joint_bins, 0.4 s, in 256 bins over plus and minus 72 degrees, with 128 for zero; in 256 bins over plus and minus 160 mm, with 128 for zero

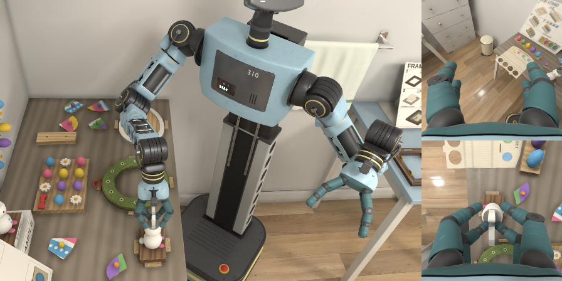R joints 44 16 -50 95 41 -91 104, 515 -17 163, 25 23 -94, 64 -77 -2, 29, tips 18 -23 131, 19 22 131, -19 10 129, -19 -10 129. L joints -11 39 57 143 69 -94 95, 394 409 401, 82 -6 -57, -7 -100 1, 112, tips 19 66 131, 19 -66 131, -19 -66 131, -19 66 131. Torso joints 778. Base. Camera 1048 361 1110, -66 -30 -69, -51 85 12

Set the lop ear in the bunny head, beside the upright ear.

128 128 128 128 128 128 128 65 128 128 128 128 128 128 128 128 128 128 128 128 128 128 128 128 128 128 128 255 128 128 128 128 128 128 128 128 128 128 128 128 128 128 128 128
